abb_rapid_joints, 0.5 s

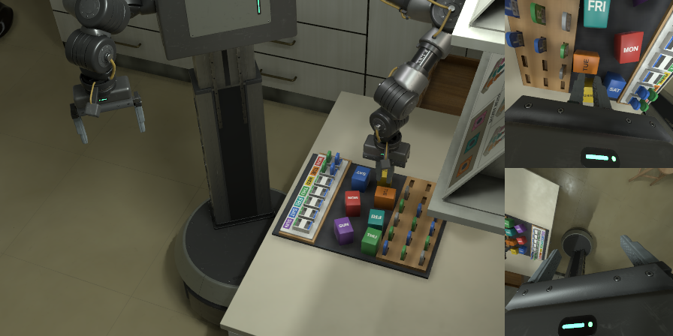R joints 141 27 -135 87 -77 45 136, 542 -327 521, 0 0 -100, 0 -100 0, 110. L joints 84 44 -115 105 -62 -12 114, 455 319 101, -1 0 -100, -59 -81 1, 16. Torso joints 877. Base. Camera 1781 -225 1606, -69 10 -71, 22 97 -7
T_ROB_R: MoveAbsJ [141.1,27.2,-135.1,86.7,-77.5,44.7,136.3], vmax, fine, tool0;
T_ROB_R: g_MoveTo 110.0;
T_ROB_L: MoveAbsJ [83.6,43.8,-115.1,105.4,-62.5,-11.6,113.8], vmax, fine, tool0;
T_ROB_L: g_MoveTo 16.3;
Set_torso [876.9];
Set_base [0.0,0.0,0.0];

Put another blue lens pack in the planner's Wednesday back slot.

T_ROB_L: MoveAbsJ [85.3,43.2,-117.2,80.5,-59.5,1.5,92.7], vmax, fine, tool0;
Set_base [-0.1,0.0,0.0];
